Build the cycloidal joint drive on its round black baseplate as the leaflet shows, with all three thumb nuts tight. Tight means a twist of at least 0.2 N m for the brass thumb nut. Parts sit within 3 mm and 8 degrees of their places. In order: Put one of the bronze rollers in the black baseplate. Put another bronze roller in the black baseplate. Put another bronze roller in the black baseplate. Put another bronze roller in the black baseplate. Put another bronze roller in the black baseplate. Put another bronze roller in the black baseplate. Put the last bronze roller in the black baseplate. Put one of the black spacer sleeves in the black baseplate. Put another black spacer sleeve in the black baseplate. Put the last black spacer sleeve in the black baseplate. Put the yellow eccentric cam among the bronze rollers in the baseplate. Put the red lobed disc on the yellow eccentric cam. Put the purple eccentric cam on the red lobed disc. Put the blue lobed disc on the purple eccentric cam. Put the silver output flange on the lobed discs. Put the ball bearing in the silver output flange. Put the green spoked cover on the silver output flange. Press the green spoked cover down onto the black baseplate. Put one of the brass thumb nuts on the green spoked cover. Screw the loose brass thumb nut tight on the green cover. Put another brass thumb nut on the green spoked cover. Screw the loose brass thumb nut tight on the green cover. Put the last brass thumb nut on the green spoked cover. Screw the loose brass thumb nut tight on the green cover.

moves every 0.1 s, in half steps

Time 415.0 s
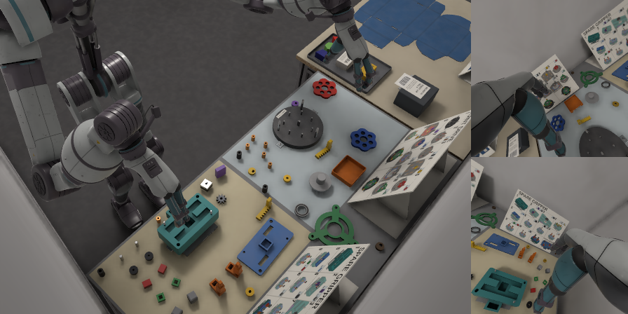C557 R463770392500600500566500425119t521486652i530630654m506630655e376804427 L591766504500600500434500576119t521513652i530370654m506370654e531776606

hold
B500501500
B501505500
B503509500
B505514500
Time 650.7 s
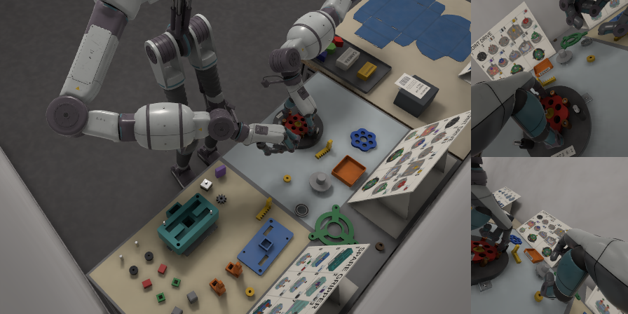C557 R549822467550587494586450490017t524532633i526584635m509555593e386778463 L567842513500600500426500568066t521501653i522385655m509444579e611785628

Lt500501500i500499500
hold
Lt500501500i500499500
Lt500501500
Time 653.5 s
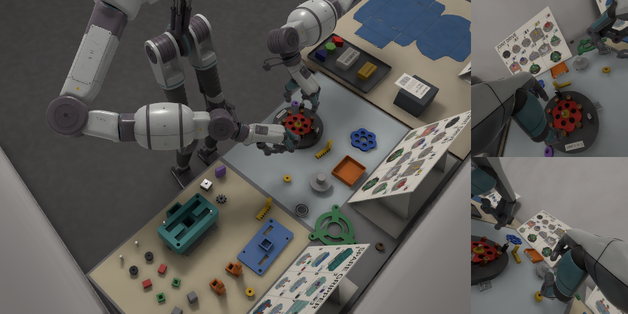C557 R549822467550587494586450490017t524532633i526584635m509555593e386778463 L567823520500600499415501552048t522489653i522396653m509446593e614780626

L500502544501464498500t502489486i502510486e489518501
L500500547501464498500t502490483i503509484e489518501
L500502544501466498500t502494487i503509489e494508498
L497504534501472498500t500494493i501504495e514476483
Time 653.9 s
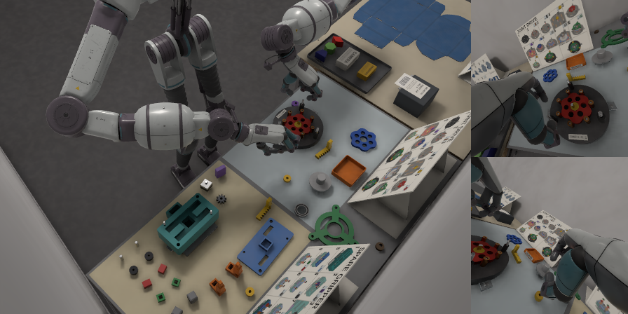C557 R549822467549587494586450490017t524532633i526584635m509555593e386778463 L567824530501600499404501529029t524477635i525410636m509446593e611784627

L498502527501478498500t500494497i500503499e537428466
L501502527501478498500t500496499i500503500e546402458
L501506533503472500500t500499500e543394452
L501510540503468500500t500499500e534398450
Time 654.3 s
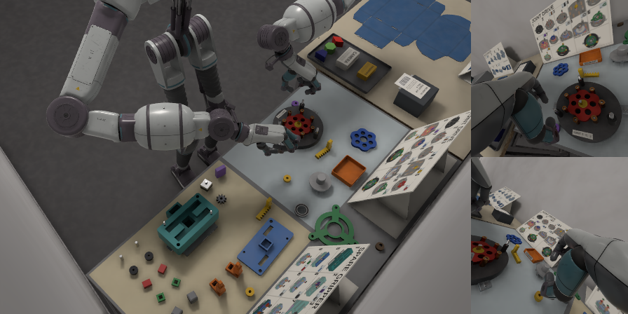C557 R549822466550587494586450490017t524532633i526584635m509555593e386778463 L567825536502600499401502512023t524473633i525413635m509446593e619767620

L502518538503466500500t500500499e521420453
L500528534504466501500t500498499i500503499m500500498e511450459
L501536527504468501500t500498500i500501500m500500501e501476464
L502540520503470500500t500499500i500502499m499500500e496494473
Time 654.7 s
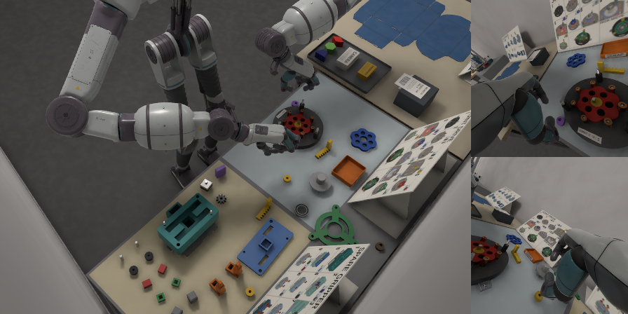C557 R549822467550587494586450490017t524532633i526584635m509555593e386778463 L567831542502600500401502488020t524471633i525414635m509446593e622755612

L501546511503480500500i500499500m500500501e494510482
L502546504e495518491
L500544503e495520496
L500536500e496516499
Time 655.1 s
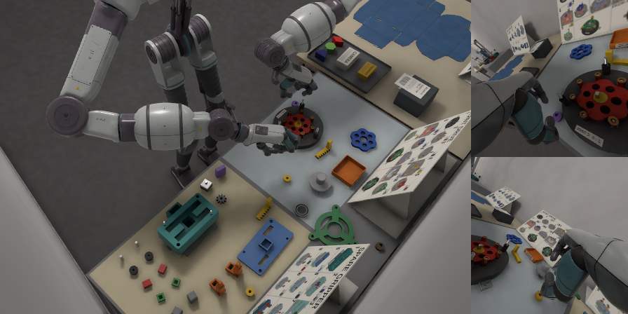C557 R549822467549587494586450490017t524532633i526584635m509555593e386778463 L567840544502600501402503482021t524471633i525414635m509446593e621759610

L498530499e494512500
L500528500e494512500
L499520502e497508500
Le500504500
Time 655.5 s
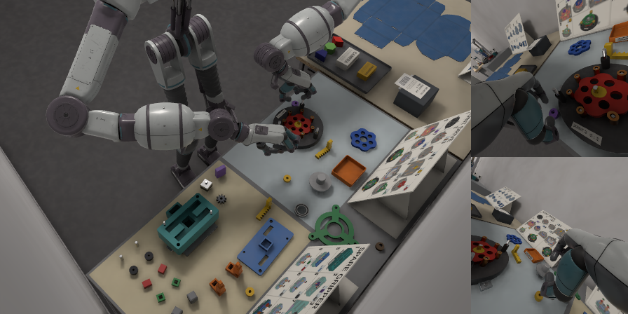C557 R549822467549587494586450490017t524532633i526584635m509555593e386778463 L567845544502600501402503482021t524471633i525414635m509446593e620761610

hold
hold
L500504500
L500510500
L500516500
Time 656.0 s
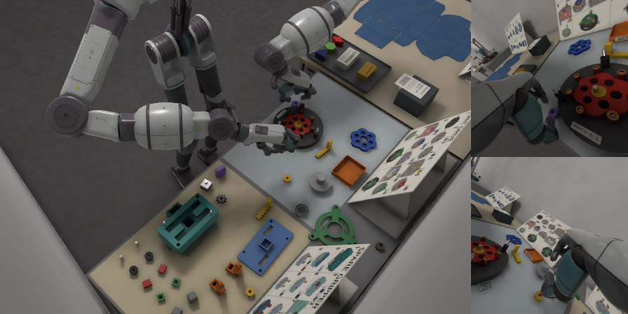C557 R549822467550587494586450490017t524532633i526584635m509555593e386778463 L567846544502600501402503482021t524471633i525414635m509446593e620762610

L500518500
L500520500
L500522500
L500520500
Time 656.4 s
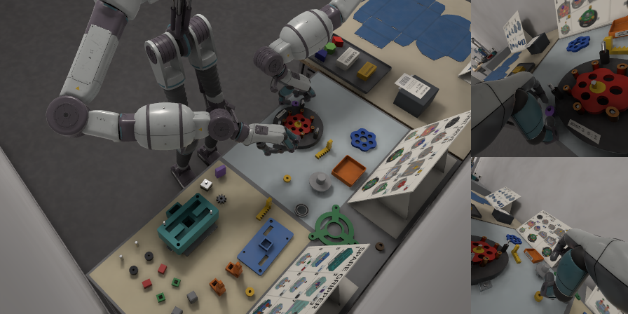C557 R549822467550587494586450490017t524532633i526584635m509555593e386778463 L567850543502600501402503482021t524471633i525414635m509446593e619764610

L502516501
L502510501
L500506500
Li500499501
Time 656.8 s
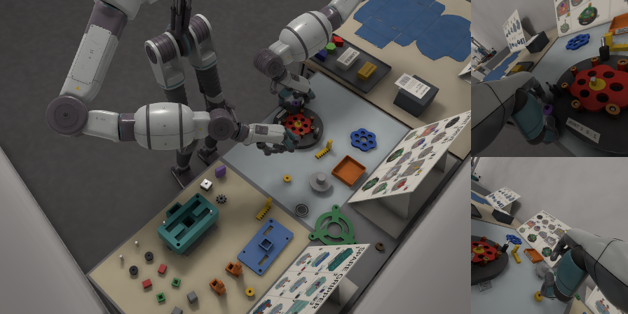C557 R549822467550587494586450490017t524532633i526584635m509555593e386778463 L567852544503600501402503482020t524470632i525414634m509446593e618765610

Lt500500501
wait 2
Lt500497501i500502501
Lt500494501i500506501
Lt500491500i501509501
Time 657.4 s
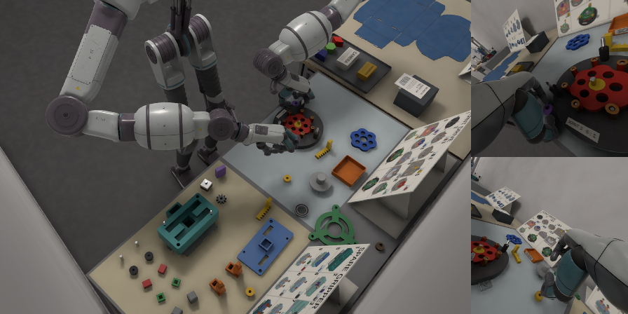C557 R549822467550587494586450490017t524532633i526584635m509555593e386778463 L567852544502600501402503482015t524467633i526417635m509446593e618765610

Lt500499500i500501500
Lt501496498i501503498m500500497
L502506501t501493497i501506497m500501496
L502498501t501492498m500500496e503494497
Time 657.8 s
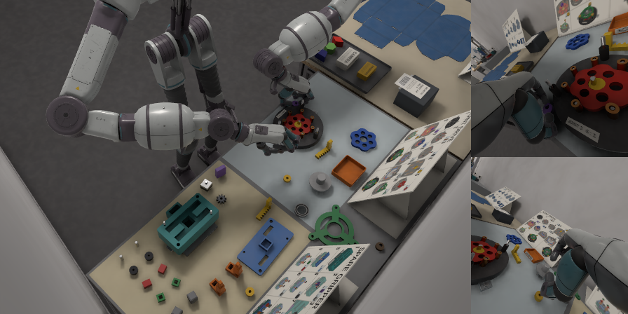C557 R549822467550587494586450490017t524532633i526584635m509555593e386778463 L567852544502600501402502482010t524463632i526420633m509446590e618765610

L502486501t501492498i501508498m500500496e504488498
L501470498m500500496e506482500
L501452498t501492497i502509497m500500496e509478502
L499438502t501491497m500500496e510470503
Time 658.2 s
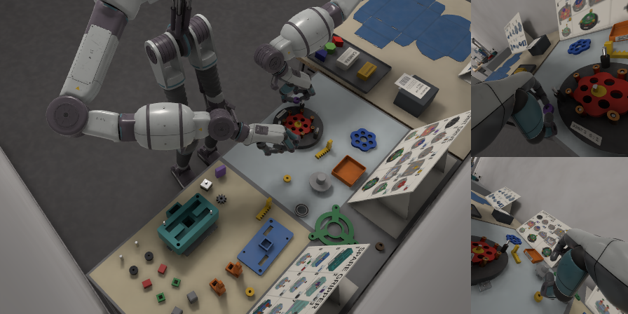C557 R549822467550587494586450490017t524532633i526584635m509555593e386778463 L568845544502600501402502482009t524462632i527421634m509446585e620762610

L500424500500504500500e513462503
L501426496500518500500i501509497m500500496e516450509
L501448493502542501500e519446518
L502466486500558500500e519440527
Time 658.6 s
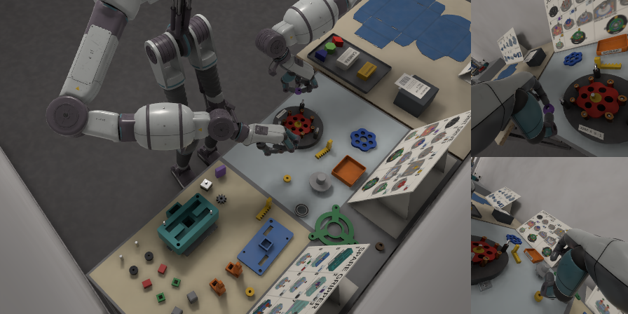C557 R549822467550587494586450490017t524532633i526584635m509555593e386778463 L568832542502600500400502502009t524462633i526421635m509446580e623752612

L502476478500564500500m500499498e518440531
L502480473500564500500e514442536
L500486469500566500500e512448542
L503490466499566502500e513450547
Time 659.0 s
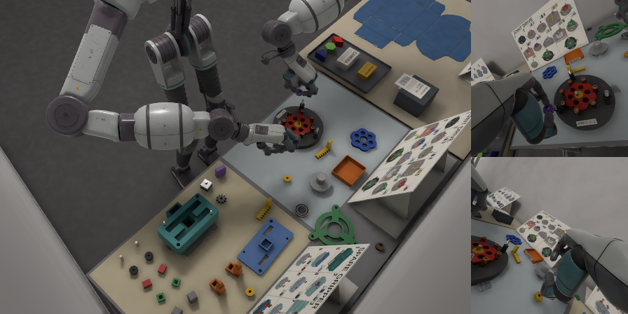C557 R549822467550587494586450490017t524532633i526584635m509555593e386778464 L568828536503600500412503547009t524462633i526421635m509445579e626740618

L503496466499564502500e512456552
L505496465499564502500e509460552
L504494464497566503500e506458552
L503502466499566504500e504462545
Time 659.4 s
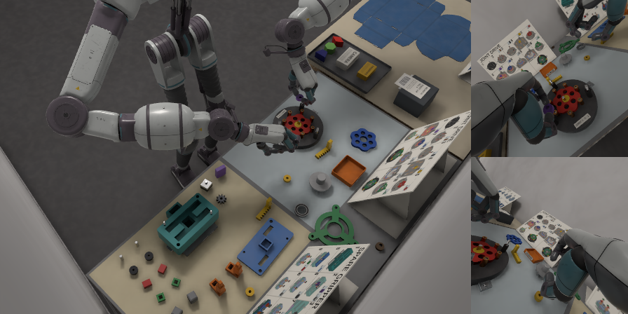C557 R549822467550587494586450490017t524532633i526584635m509555593e386778463 L568827530502600499438502578009t524462633i526421635m509445579e628731626

L504502464497564503500e503462537
L505500463499564502500e501460524
L505506465499564502500e500474521
L505506465497564503500e499480510
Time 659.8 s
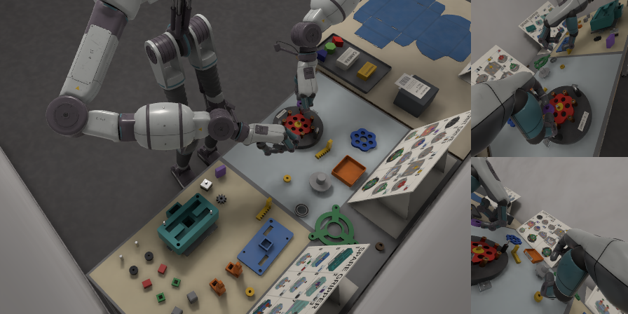C557 R549822467550587494586450490017t524532633i526584635m509555593e386778463 L569828522502600499479502598009t524462633i526421635m509445579e628724630

L504514467500566503500e501482496
L504516467500566503500e500480479
L502520470499564504500e497458451
L501528477499560504500e492434423
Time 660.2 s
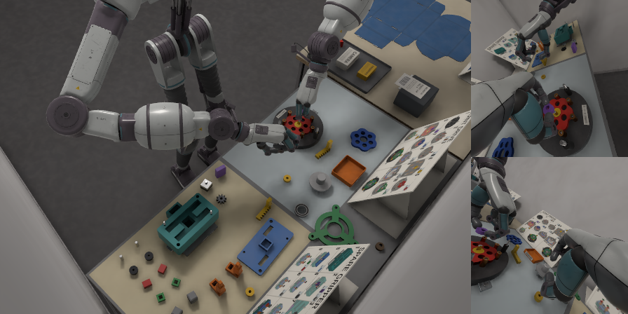C557 R549822467550587494586450490017t524532633i526584635m509555593e386778463 L569831517500600499526501597009t524462633i526421635m509445579e628718625

L502532486500550503500e484420401
L506532490499536502500e479428404
R497502500500500500500 L504536495500518500500e489480444
L503528500500506500500e500520487
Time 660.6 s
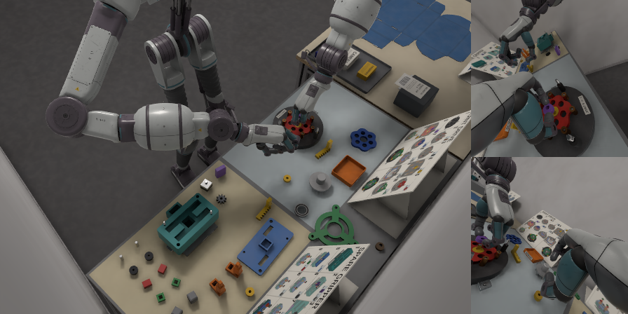C557 R549822466550587494586450490017t524532633i526584635m509555593e386778463 L569839514500600498551502586009t524462633i526421635m509445579e625707609

L500516503e503524505
hold
hold
hold
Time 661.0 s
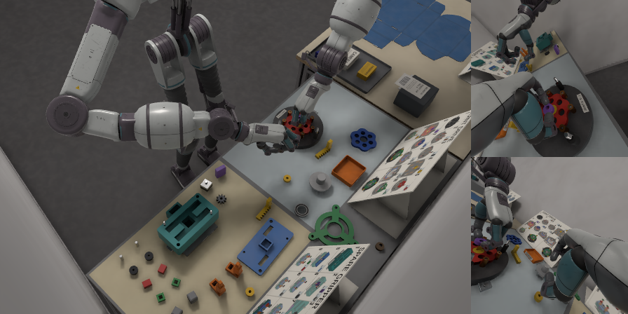C557 R549822467550587494586450490017t524532633i526584635m509555593e386778464 L569840514499600498552502586009t524462633i526421635m509445579e625710610

hold
L497502500502508501500e488464461
R502500501 L501506498500514500500e488466456
L504504493498516499500
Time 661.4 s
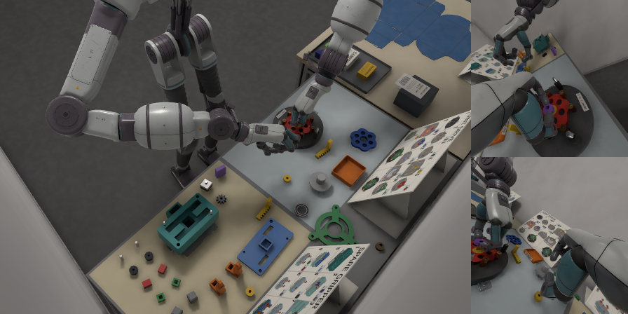C557 R549822467550587494586450490017t524532633i526584635m509555593e386778464 L570840514499600498557502582009t524462633i526421635m509445579e624706605

L501508498500512500500
L503506503e510542532
L502508501e504526514
L499510502e504522511
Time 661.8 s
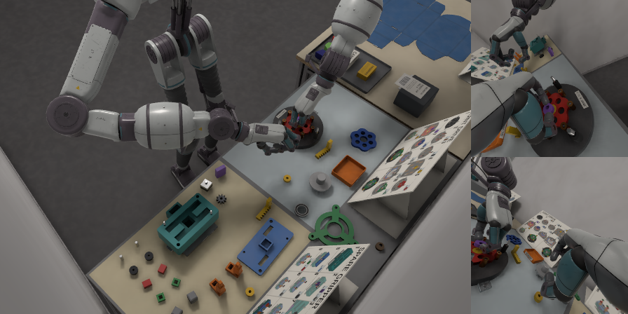C557 R549822467550587494586450490017t524532633i526584635m509555593e386778464 L569842514499600498560502580009t524462633i526421635m509445579e626714611

L499510502e502518507
hold
L502500501500500500500
hold
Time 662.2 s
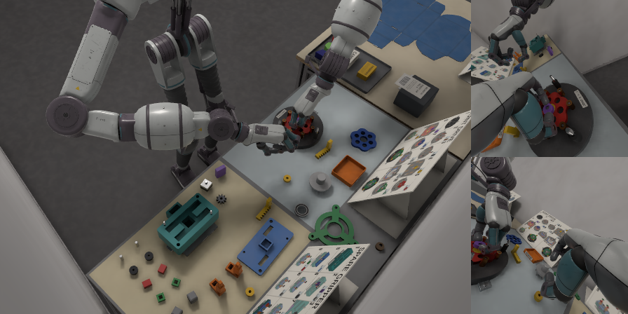C557 R549822467550587494586450490017t524532633i526584635m509555593e386778464 L569842514499600498560502580009t524462633i526420635m509445579e626716611

hold
L500502500
L500504500e502514510
L500506500e503522515
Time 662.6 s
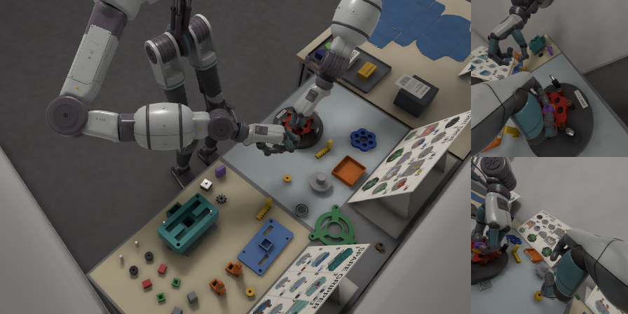C557 R549822466550587494586450490017t524532633i526584635m509555593e386778464 L569843514499600499560502580009t524462633i526421635m509445579e626717612

L500506503e503524515
L500504500
hold
hold
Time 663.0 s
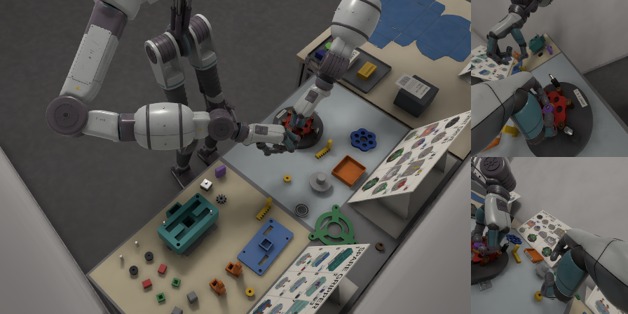C557 R549822467550587494586450490017t524532633i526584635m509555593e386778464 L569844514499600498560502580009t524462633i526421635m509445579e627721614

hold
hold
Le503518515
Le504538529
Le503550539
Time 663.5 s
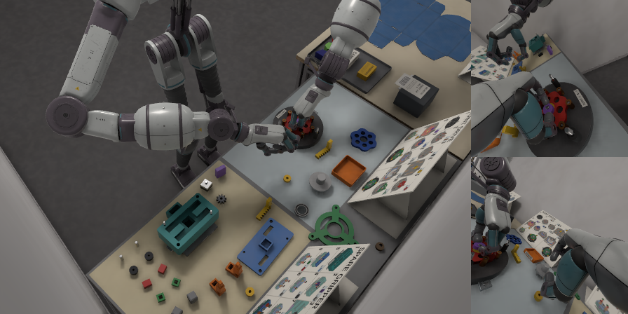C557 R549822466550587494586450490017t524532633i526584635m509555593e386778464 L569844514499600498560502580009t524462633i526421635m509445579e627724617

Le502552538
Le500552537
Le499554536
Le496552536
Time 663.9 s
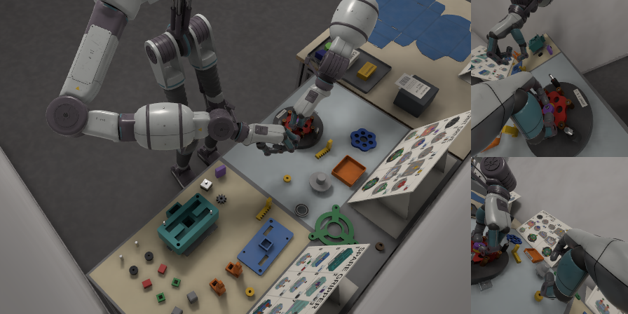C557 R549822467550587494586450490017t524532633i526584635m509555593e386778464 L570844514499600499560502580009t524462633i526421635m509445579e627735624

Le494552532
Le493550530
Le492550528
Le491550526
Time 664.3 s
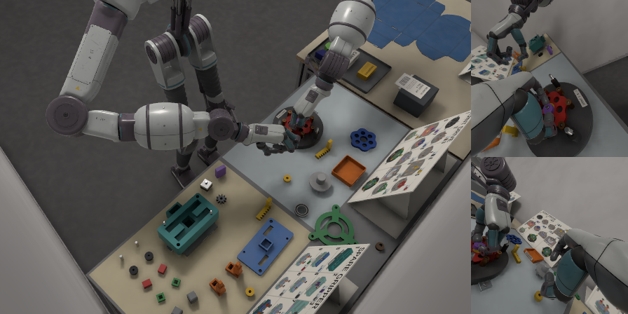C557 R549822467550587494586450490017t524532633i526584635m509555593e386778464 L569844514499600499560502580009t524462633i526421635m509445579e626746630

Le489550525
Le487548525
Le486548522
Le485550521
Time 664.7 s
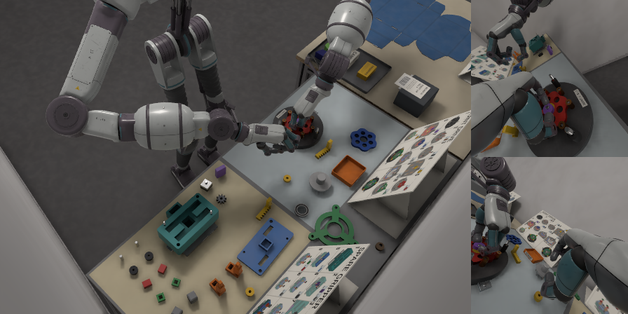C557 R549822466550587494586450490017t524532633i526584635m509555593e386778464 L570844514499600498560502580009t524462633i526421635m509445579e623756635

Le483550520
Le482548519
Le482548519
Le480550517
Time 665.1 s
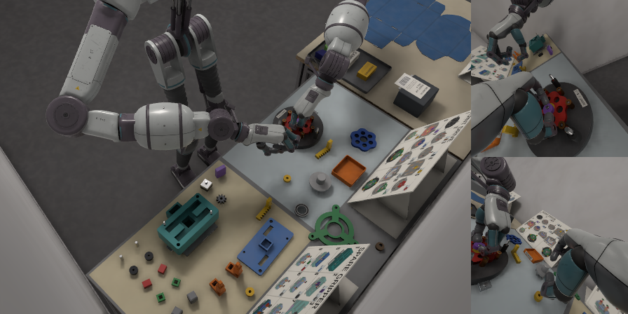C557 R549822467550587494586450490017t524532633i526584635m509555593e386778464 L570844514499600499560502580009t524462633i526421635m509445579e620766639

Le479548516
Le477548515
Le476550513
Le478540510
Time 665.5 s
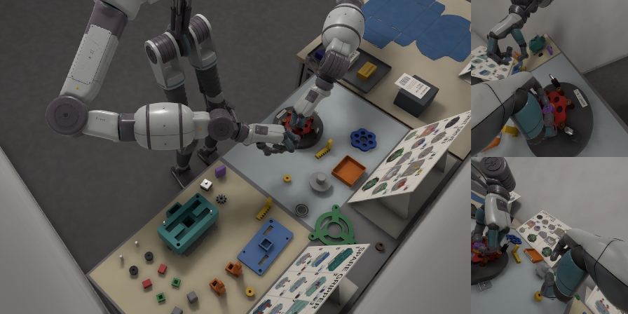C557 R549822467550587494586450490017t524532633i526584635m509555593e386778464 L570844514499600498560502580009t524462633i526421635m509445579e615776642

hold
hold
hold
hold
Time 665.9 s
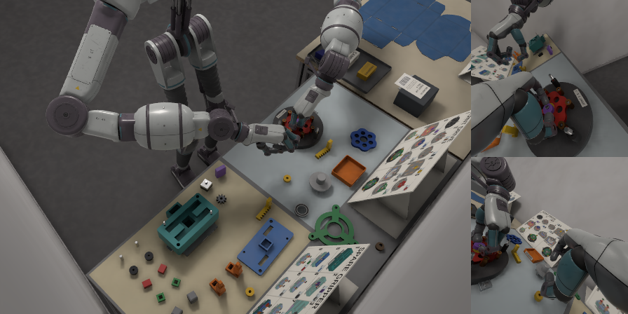C557 R549822467550587494586450490017t524532633i526584635m509555593e386778464 L570844514499600498560502580009t524462633i526421635m509445579e614779642

hold
Lt501495498i501506497
Lt500499500i500502500
Lt500501500i500499500
hold
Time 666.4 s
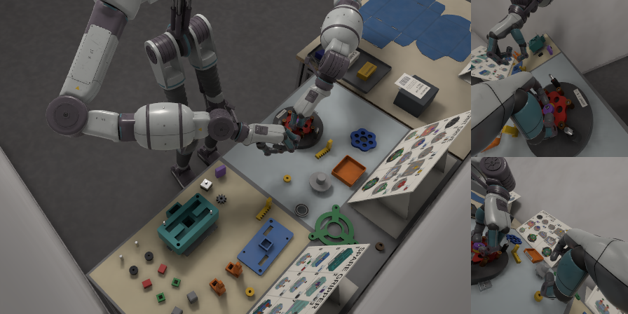C557 R549822467550587494586450490017t524532633i526584635m509555593e386778464 L570844514499600498560502580011t524463633i526420635m509445579e614779642

Lt500501500
Li500499500
Lt500504501i500497500
Lt500504500i500497500
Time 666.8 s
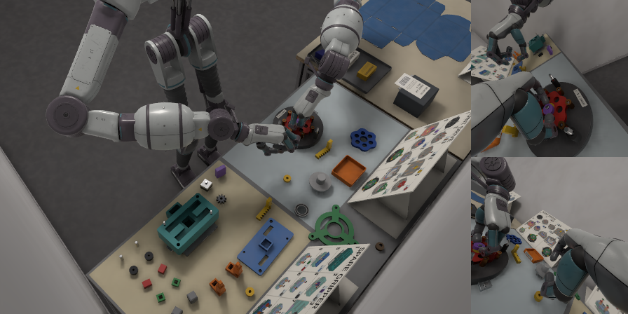C557 R549822467550587494586450490017t524532633i526584635m509555593e386778464 L570844514499600498560502580013t524465633i526418635m509445579e614779642

Lt500502500m500500502
Li499499500m500501507
L500496500
L500486500m500501505
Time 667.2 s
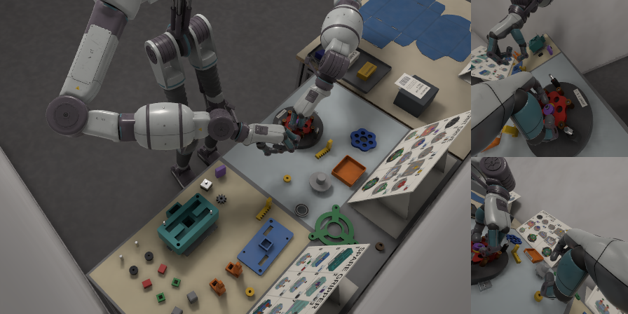C557 R549822467550587494586450490017t524532633i526584635m509555593e386778464 L570844514499600498560502580016t524467633i525416635m509446584e614778642

L500472500t500501500m500500505
L500458500m500500505
L500450500m500500505
L500440500
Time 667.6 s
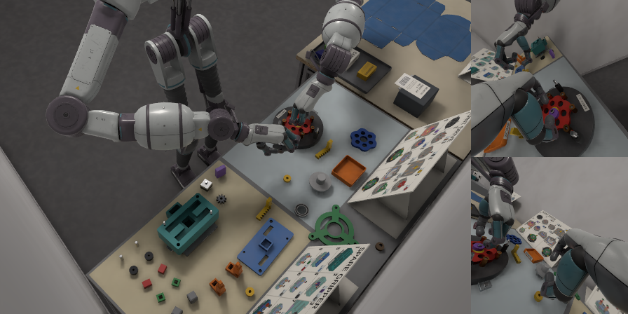C557 R549822467550587494586450490017t524532633i526584635m509555593e386778464 L570836514499600498560502580017t524468633i525415635m509446591e615776643

L500438500m500500502
L500444500
L500458500
L501476498
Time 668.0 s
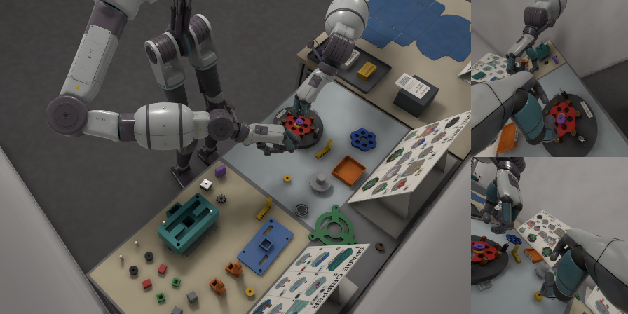C557 R549822467550587494586450490017t524532633i526584635m509555593e386778464 L569824514499600498560502580017t524468633i525415635m509446592e617772642

hold
hold
hold
L510500498500498500500t500503500i500498500
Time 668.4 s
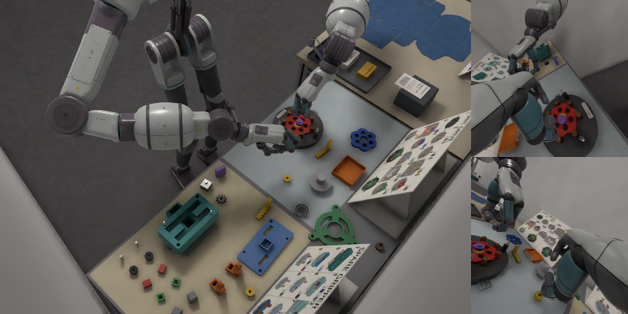C557 R549822467550587494586450490017t524532633i526584635m509555593e386778464 L570823514499600498560502580017t524468633i525415635m509446592e617772642

L521500497500494500500t500506500i499494500
L528500495500492500500t500509502i499491502
L531500494500492500500t498510508i498491507
L538500492500490500500t497510513i497491512
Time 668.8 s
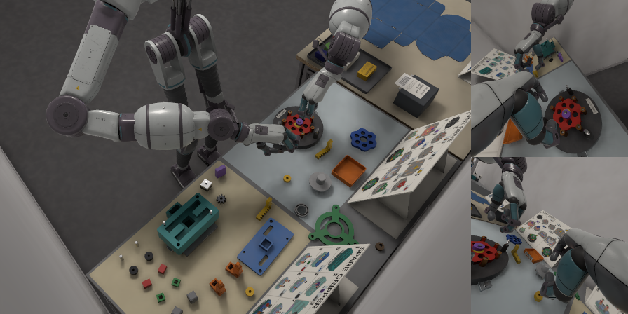C557 R549822467550587494586450490017t524532633i526584635m509555593e386778464 L576823513499600498556502583033t523479639i523405641m509446592e617771643

L543500492500488500500t497509515i497490516
L550500490500486500500t502511512i499494511
L557500488500484500500t502510506i500491505
L564500489501484498500t502510502i500489501
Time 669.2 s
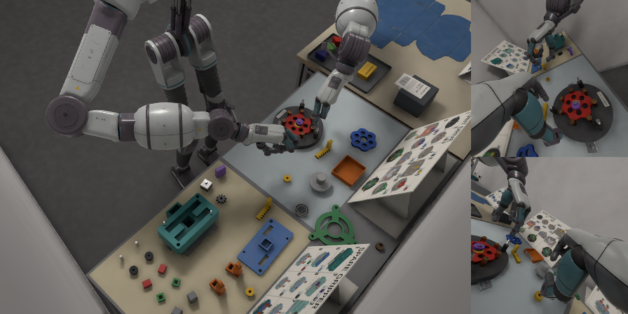C557 R549822467550587494586450490017t524532633i526584635m509555593e386778464 L587823510499600499547502588053t523492653i521392654m509446592e618770644

L566500487501484498500t499511500i500487500
L568500487500482497500t499512500i500489500e507488501
L570500485498480499500t498512500i500490500
L571502487500480500500i500494500
